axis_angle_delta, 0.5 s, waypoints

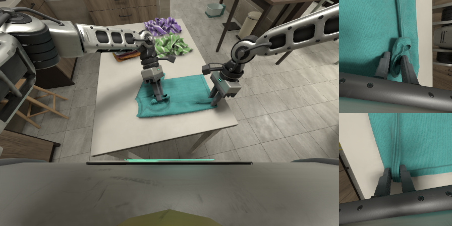R 378 -183 867, -15 15 -98, 97 19 -12, 20. L 399 40 866, -58 -24 -78, -81 24 53, 24. Base. Head 0 62. Camera 104 0 1267, 47 0 -88, 0 -100 0

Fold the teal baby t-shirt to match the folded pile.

right position: 1.2 0.2 -0.1; rotation: 0.02 -1.00 -0.09 4.5
left position: 1.5 -0.5 -0.1; rotation: 0.39 -0.17 0.90 0.2; gripper: 2.4
base: 0.0 0.0 0.0
